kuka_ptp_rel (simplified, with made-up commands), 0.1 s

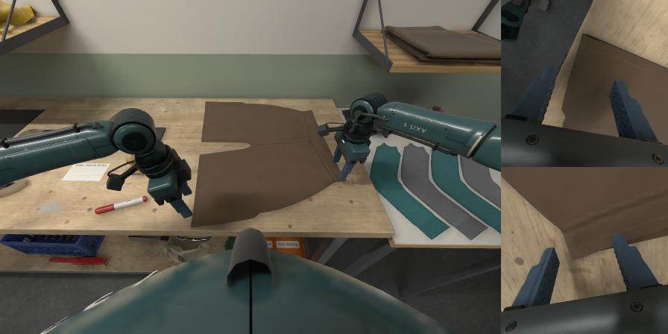R joints 75 44 -89 79 -99 79 -57, 528 -278 705, 0 0 -100, 100 5 0, 56. L joints 71 53 -82 121 84 -81 -10, 368 154 761, -5 -19 -98, 97 22 -9, 56. Torso joints 504. Base. Head 0 49. Camera 108 0 1183, 66 0 -75, 0 -100 0

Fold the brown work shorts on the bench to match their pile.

L: PTP_REL {A1 2.03, A2 -1.60, A3 -2.14, A4 -0.26, A5 -0.41, A6 -0.86, A7 0.66}
